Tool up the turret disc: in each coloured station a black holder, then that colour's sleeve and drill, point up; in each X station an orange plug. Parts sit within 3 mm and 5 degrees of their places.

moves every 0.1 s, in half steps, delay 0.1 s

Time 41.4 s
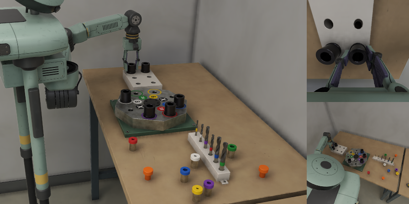C526 R481677707500600500404500471043e407633658

R501502498500500500490
R500502500498500499490
hold
hold
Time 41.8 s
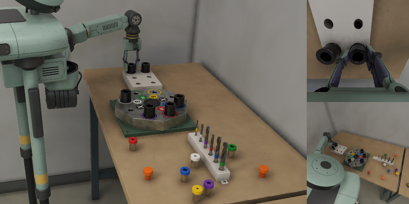C526 R481677707500600500404500471043e407633658

R501474498
R501448498
R500430500
R500432497
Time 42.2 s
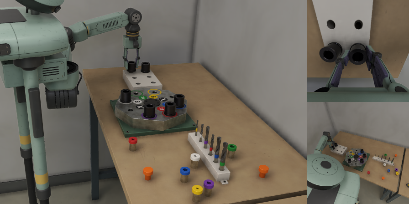C526 R481671707500600500404500471043e408629657

R502446481
R505458461
R508468432
R510474411
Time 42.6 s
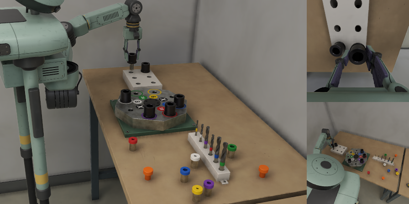C526 R481662703501600500404500471043e408625656

R511482399
R513486390
R514490389
R514492386
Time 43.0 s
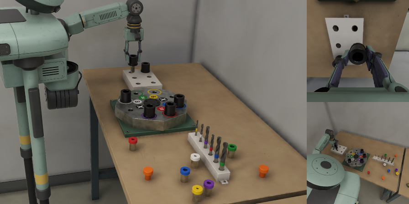C526 R484658681500600501404501471043e401621653

R513496387
R514498386
R514500389e500478490
R514502389e508480493
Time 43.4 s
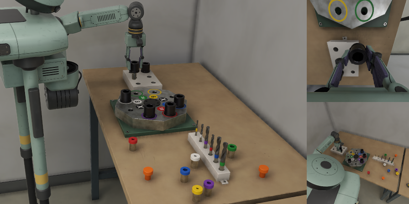C526 R487658657500600501404500471043e399618651

R512504397e517506508
R510508413e522518515
R507510439e518512509
R505508461
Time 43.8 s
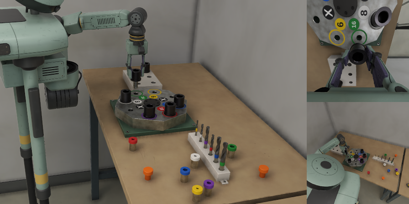C526 R489659638500600500404500471043e402619652

R503504480
R502498494500500500500
hold
hold
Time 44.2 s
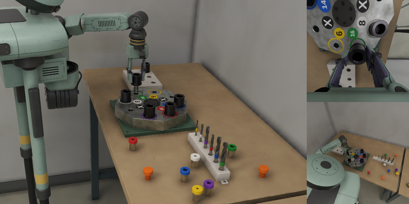C526 R490661634500600500404500471043e403619652

R500502500
R502506501
R502510501
R500514500
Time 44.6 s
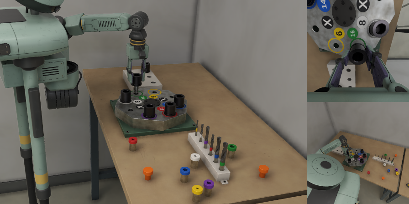C526 R490661634500600500404500471043e403619652

R498524499
R500536500
R500540500
R500536500
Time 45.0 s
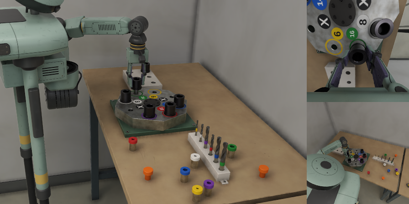C526 R490667634500600500404500471043e403622653

R500522500
hold
hold
R500500500500500500510
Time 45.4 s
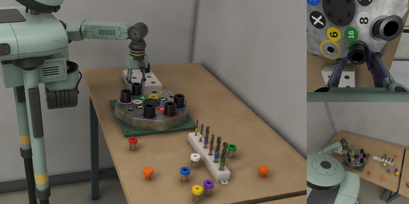C526 R490672634500600500404500470043e402624654

R500500500500500500509
hold
hold
R500494500500500500505
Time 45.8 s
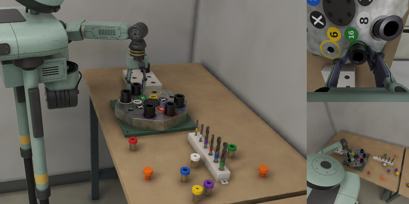C526 R490672634500600500404500470052e402624654

R500464500
R501430506500500500506
R504412531
R507414559
